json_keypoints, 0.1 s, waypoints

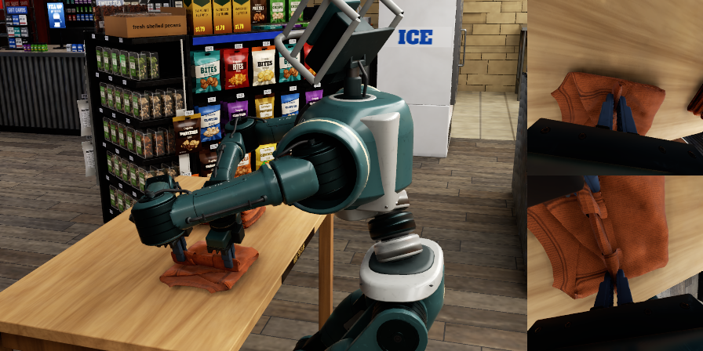R 320 19 43, 3 -34 -94, -4 -94 34, 7. L 447 21 46, -4 -35 -94, -2 -94 35, 8. Base. Camera -203 1334 688, 30 -91 -29, -95 -30 -2
{"right": {"points": [316.8, 59.7, 155.7, 320.5, 31.8, 38.3, 319.4, 6.2, 47.5]}, "left": {"points": [451.2, 62.2, 158.4, 446.4, 7.6, 50.8, 447.1, 33.7, 41.1]}, "base": [0.0, 0.0, 0.000]}

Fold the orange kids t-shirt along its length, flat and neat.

{"right": {"points": [316.5, 42.8, 162.8, 320.8, 50.4, 38.8, 318.8, -12.7, 51.7]}, "left": {"points": [450.0, 46.0, 164.3, 445.2, -10.4, 53.8, 447.1, 51.7, 40.3]}}
